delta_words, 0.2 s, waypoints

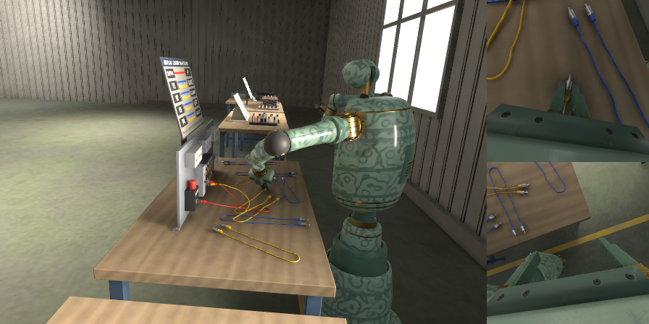R 450 361 1991, -40 91 9, 20 -1 98, 110. L 127 553 1560, 27 81 53, 89 0 -46, 13. Base. Camera 1429, 1 27 96, 100 -4 0

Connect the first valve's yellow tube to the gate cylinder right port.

R right 0 cw 1 tipright 1 L up 11 tipaway 0 close 13 B500500500
